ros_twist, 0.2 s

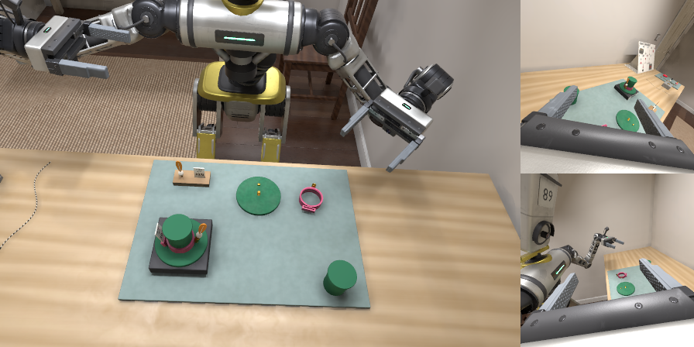R 324 -215 1191, 3 100 -7, 100 -3 6, 110. L 409 278 1085, 70 -67 -26, -68 -73 7, 103. Base. Camera 845 50 1567, -59 3 -81, -4 100 7

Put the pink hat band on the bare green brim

right_twist: {linear: {x: 0.000, y: 0.000, z: 0.000}, angular: {x: 0.00, y: 0.00, z: 0.00}}
right_gripper: {position: 0.110}
left_twist: {linear: {x: 0.082, y: -0.061, z: -0.128}, angular: {x: 0.32, y: 0.56, z: 0.32}}
left_gripper: {position: 0.103}
cmd_vel: {linear: {x: 0.000, y: 0.000}, angular: {z: 0.00}}
